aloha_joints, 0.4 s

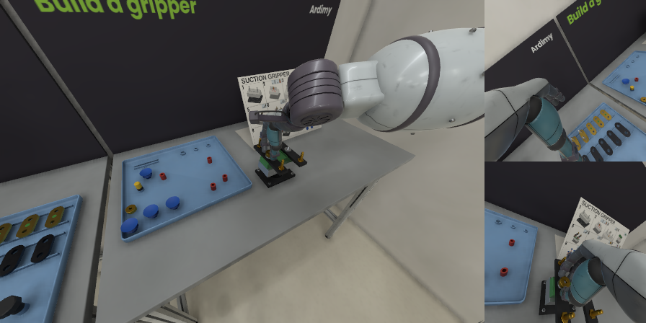R joints 147 63 -109 139 60 -82 90, 604 -210 126, 5 0 -100, 98 -19 5, 18, tips 15 38 152, 36 76 155, 8 78 154. L joints 45 82 37 115 88 -104 21, 506 548 357, 0 0 -100, -100 0 0, 119, tips 21 14 152, 30 -130 154, 6 -130 154. Torso joints 364. Base. Head -15 42. Camera 238 -21 441, 72 -19 -67, -26 -97 0
[0.778, 1.424, 0.643, 2.016, 1.538, -1.815, 0.365, 1.00, 0.021, 0.014, 0.152, 0.030, -0.130, 0.154, 0.006, -0.130, 0.154, 2.568, 1.092, -1.901, 2.418, 1.047, -1.424, 1.571, 0.15, 0.015, 0.038, 0.152, 0.036, 0.076, 0.155, 0.008, 0.078, 0.154, 0.364, 0.000, 0.000, 0.000, -0.260, 0.728]

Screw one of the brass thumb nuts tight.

[0.777, 1.424, 0.643, 2.015, 1.538, -1.815, 0.365, 1.00, 0.021, 0.014, 0.152, 0.030, -0.130, 0.154, 0.006, -0.130, 0.154, 2.567, 1.090, -1.901, 2.416, 1.050, -1.427, 1.574, 0.21, 0.017, 0.033, 0.152, 0.035, 0.082, 0.154, 0.008, 0.083, 0.154, 0.364, 0.000, 0.000, 0.000, -0.258, 0.727]
